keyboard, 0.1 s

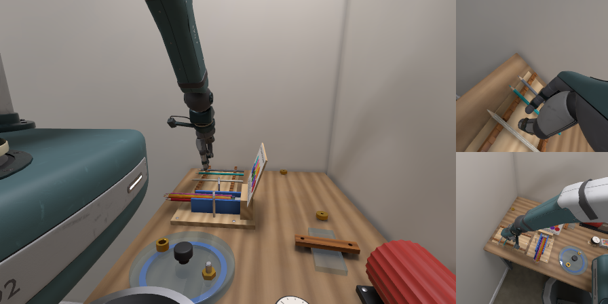R -73 233 724, 5 99 -13, 10 13 99, 4, tips 15 33 124, 16 61 126, 6 44 74. Base. Camera 1184, 0 25 97, 100 0 0

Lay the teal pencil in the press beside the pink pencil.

> d3 f5 w12 i1
